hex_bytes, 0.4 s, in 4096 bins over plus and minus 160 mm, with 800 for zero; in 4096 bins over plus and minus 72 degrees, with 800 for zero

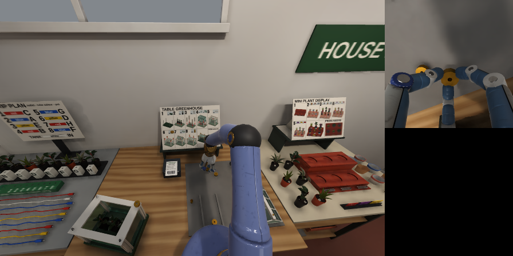R 104 726 543, 1 100 1, -60 -1 80, 20, tips 0 -17 145, 16 10 146, -15 8 146. Base. Camera 804, 0 58 81, 100 0 0

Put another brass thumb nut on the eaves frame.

C987806BB7FC80146BF778008008007FC7F47FA809811804800800800
